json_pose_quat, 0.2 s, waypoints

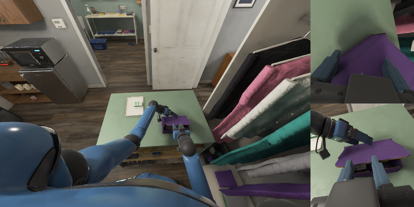R 471 -67 1083, 81 21 -54, 25 -97 0, 40. L 620 -28 974, 19 -69 -70, -37 -71 60, 92. Base. Camera 105 15 1738, 63 13 -77, 20 -98 0
{"right": {"position": [0.471, -0.067, 1.083], "rotation": [0.059, -0.872, -0.110, -0.474], "gripper": 0.040}, "left": {"position": [0.620, -0.028, 0.974], "rotation": [0.351, 0.912, -0.144, 0.157], "gripper": 0.092}, "base": [0.000, 0.000, 0.000]}

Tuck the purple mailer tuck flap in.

{"right": {"position": [0.478, -0.067, 1.073], "rotation": [0.062, -0.869, -0.113, -0.477]}, "left": {"rotation": [0.351, 0.912, -0.145, 0.157]}}
